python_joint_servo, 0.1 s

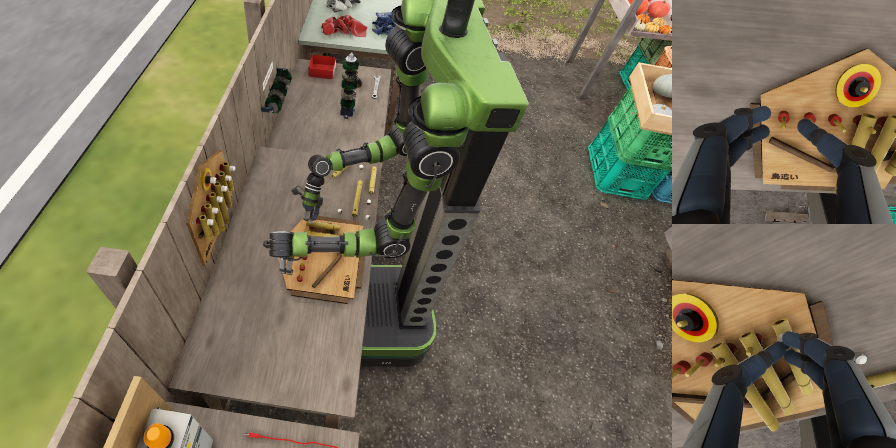R joints -19 -14 103 32 -63 126, 380 -61 879, 0 1 -100, -41 -91 -1, 0, tips 0 -7 145, 12 7 146, -12 7 146. L joints 4 0 95 40 -103 82, 451 181 912, 1 0 -100, -18 -98 0, 29, tips 0 24 145, 12 -23 147, -12 -23 146. Torso joints 774. Base. Camera 345 1009 2225, -4 -61 -79, -100 1 4
right.servo_j([-0.334, -0.247, 1.806, 0.555, -1.098, 2.192])
right.gripper.move(0.000)
right.move_thumb(0.000, -0.007, 0.145)
right.move_index(0.012, 0.007, 0.146)
right.move_middle(-0.012, 0.007, 0.146)
left.servo_j([0.077, 0.008, 1.654, 0.691, -1.805, 1.424])
left.gripper.move(0.029)
left.move_thumb(0.000, 0.024, 0.145)
left.move_index(0.012, -0.023, 0.147)
left.move_middle(-0.012, -0.023, 0.146)
torso.move(0.774)
base.move(0.000, 0.000, 0.000)

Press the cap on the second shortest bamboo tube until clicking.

right.servo_j([-0.325, -0.260, 1.838, 0.551, -1.119, 2.206])
right.move_thumb(0.000, -0.012, 0.145)
right.move_index(0.012, 0.012, 0.146)
right.move_middle(-0.012, 0.012, 0.146)
left.servo_j([-0.075, -0.054, 1.720, 0.693, -1.798, 1.438])
left.gripper.move(0.030)
left.move_index(0.012, -0.023, 0.146)
torso.move(0.773)
